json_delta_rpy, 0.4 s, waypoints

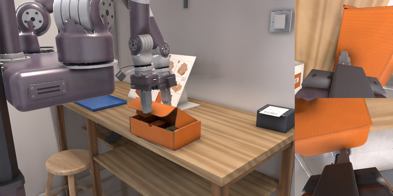R 335 -45 145, 4 -6 -100, 9 -99 6, 0. L 491 22 110, 2 -17 -99, -99 -11 0, 0. Base. Camera -207 -747 428, 59 76 -26, 78 -62 -3

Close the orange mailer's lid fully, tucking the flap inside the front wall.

{"right": {"position": {"x": 20.0, "y": 2.4, "z": -24.0}, "rotation": {"roll": -0.2, "pitch": 0.4, "yaw": 0.0}}, "left": {"position": {"x": -0.7, "y": -0.1, "z": -0.1}, "rotation": {"roll": 0.0, "pitch": 0.1, "yaw": 0.0}}, "base": {"forward": 0.0, "left": -0.1, "turn_left": 0.0}}
